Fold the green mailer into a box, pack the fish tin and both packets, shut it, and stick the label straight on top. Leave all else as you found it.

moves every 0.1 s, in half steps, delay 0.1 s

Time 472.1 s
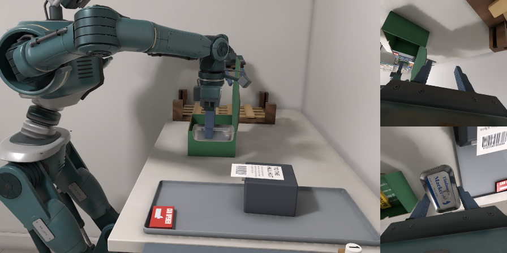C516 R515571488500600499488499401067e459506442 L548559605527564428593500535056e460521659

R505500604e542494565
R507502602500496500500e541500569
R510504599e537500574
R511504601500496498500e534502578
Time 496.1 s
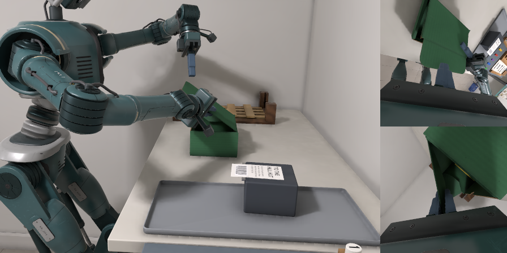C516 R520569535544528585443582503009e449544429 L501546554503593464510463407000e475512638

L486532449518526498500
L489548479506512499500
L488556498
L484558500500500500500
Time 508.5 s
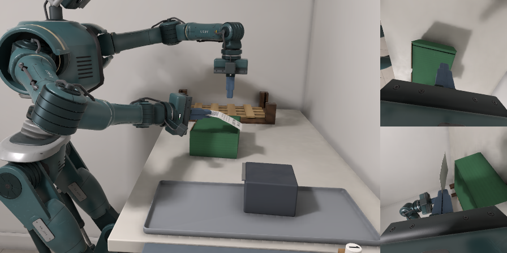C516 R516567524583511554487599500000e445541425 L535564565500600501599500483000e483513618

R496500599e593482581
R496500599504500501500e588478592
R495500577e566478578
R497500537e529490539
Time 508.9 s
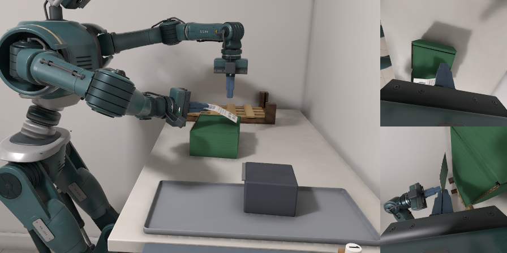C516 R515567544583510554487599502000e463536443 L535564565500600500599500483000e483513618

Re505500509
hold
R500500500
R499510504 L498504486
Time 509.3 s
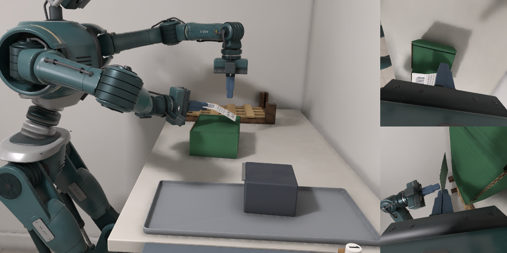C516 R515567545583510554486599502000e464536444 L535564565500600500599500483000e483513618

R497528506 L495512460
R493538507 L495518440
R491534505 L494520436
R490528503 L494520436
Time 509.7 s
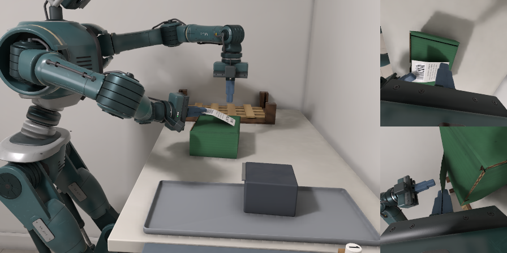C516 R514573546583510554486599502000e464541446 L534567554500600501599500483000e484514609

R490524501 L492520436498498500500
R492518501 L494528450
R496506500 L497542478
L500548496
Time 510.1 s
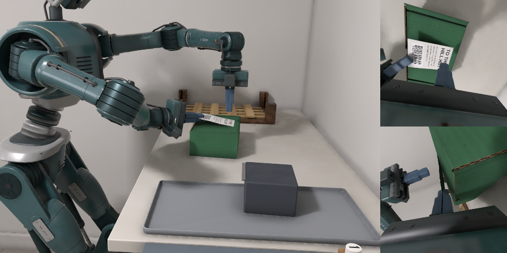C516 R512577547583510555487599503000e464544446 L533574544500600500599500484000e485518602

L500544502
L500534500
L500528500
R500500500500500500510 L500518500
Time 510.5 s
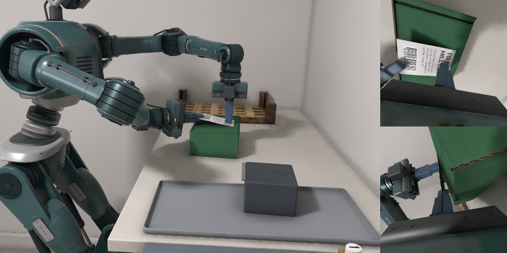C516 R512577547583510555486599502000e464544446 L533581544500600500599500484000e486522602

R500500500500500500509
hold
hold
R500500498
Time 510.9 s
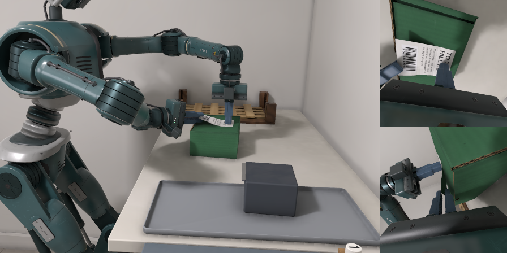C516 R512577547583510555487599502008e464544446 L533581544500600500599500484000e486522602

R498498498
R491496493
R480496484
R473496479
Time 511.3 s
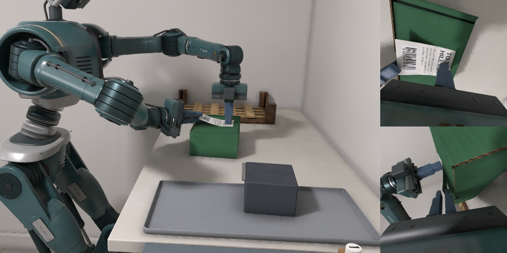C516 R510576545583510554487599502008e463543444 L533581544500600500599500484000e486522602

R469494482
R475492463498496498500 L500496500500500500528
R487488429493486493500 L498470500
R492482406491480491540 L484456504
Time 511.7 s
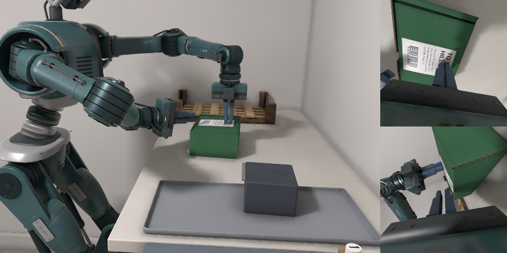C516 R505574536581510558489599499008e455540434 L533579544500600500599500484013e486521602

R492478400491480495540 L458466505
R492474402490482501540 L445486509
R494470402487486508538 L443496511e493482543
R494468404487488512500 L455506508
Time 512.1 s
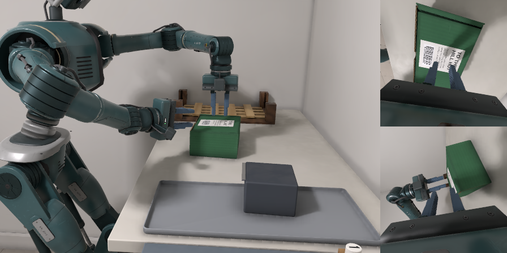C516 R503569514573515567489599490039e431531416 L523575546501600500599499484028e485516610

R494466404488490514500 L470518506
R495476424489492511500 L486530502
R498488464 L496534500
R499500492498498502500 L500532500
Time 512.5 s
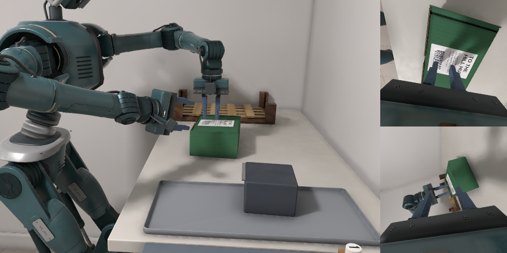C516 R502564498568525569482597482059e412528410 L519580546500600500599500484028e485518613

L500524500500500498500
L500514500499500494500
L500512500499502494500
L500502500500502496503
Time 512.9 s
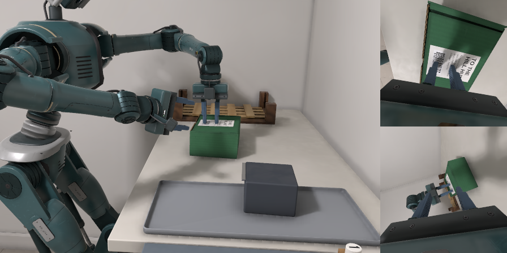C516 R502564498567526569482597482059e412528410 L519582547504600500599496484028e484519614

L500484500
L499460508500500504529
R500498500 L500434520501504506500
L505432544501510506500
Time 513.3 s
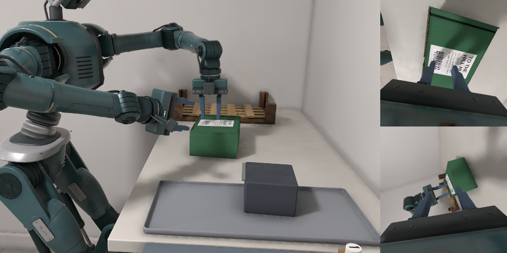C516 R502564498567526569482597482059e412528410 L519574548502600500598498482049e484515615

L507444572500514504500
L507454590500518502500
L508458596500520502500
L510456597502522500500
